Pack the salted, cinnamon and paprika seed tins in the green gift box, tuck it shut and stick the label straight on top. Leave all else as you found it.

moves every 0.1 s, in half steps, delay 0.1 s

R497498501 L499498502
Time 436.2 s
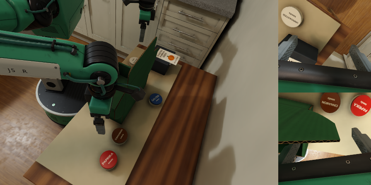C552 R489614311500600500494500400110e397544303 L519614429499600500507500600110e519575520

B499498495
B496492483
R497498501 L496498500 B492485467
B489478451
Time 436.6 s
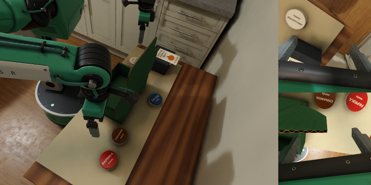C552 R477613301499600500487500401110e387544300 L515614417499600500514500599110e521575511

B486473440
B485471434
B484470432
B485472435
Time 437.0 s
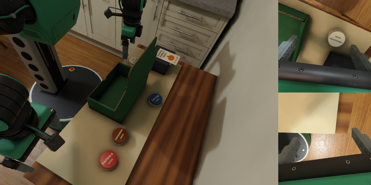C552 R442614279500600501470501405110e350544293 L499614386499600500531500595110e521575475

B486475443
B489480455
B493486470
B497494485
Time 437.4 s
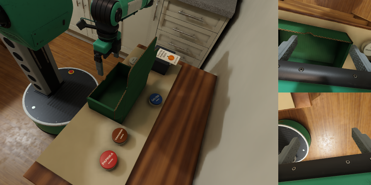C552 R409614266500600501457501410110e322544293 L482614364500600500544500590110e517575450

hold
hold
hold
hold
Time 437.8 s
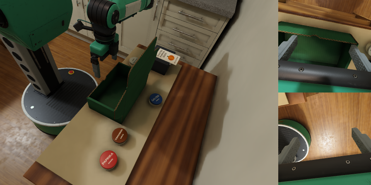C552 R410613266500600500457500410110e321544293 L482614364499600500544500590110e517575449

hold
hold
hold
R499534488489500480500
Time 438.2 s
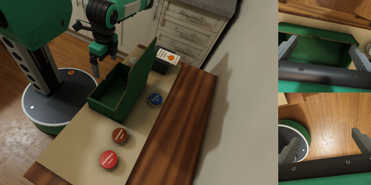C552 R410614266500600500457500410110e321544293 L482614364499600500544500590110e517575449

R503570477481498459495e451510527
R532574488482484451500
R567558505487468455494
R598534525495456467500
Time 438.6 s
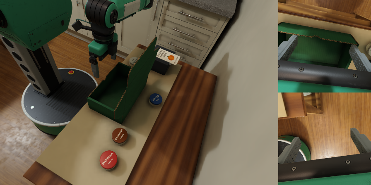C552 R417628264532595492468503405099e314549296 L482614364500600500544500590110e517575449

R611510540501448478495
R614498548503444484500
R614496550504444486495
R614496550504444486500
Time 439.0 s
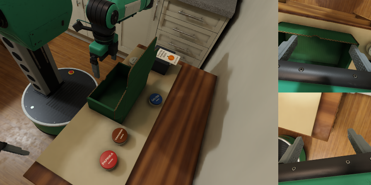C552 R441629273544589509508506401089e325572283 L482614364499600500544500590110e517575449

R613496547504442486496
R613496547504442486500
R609496550506444487496e638618484
R611496551506444487500
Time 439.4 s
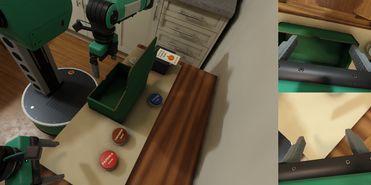C552 R468629284543584534554507416081e351604277 L482614364499600500544500590110e517575449

R608494547504444486500
R607496549505444485500
R604496548505446485500
R592496540503454488500
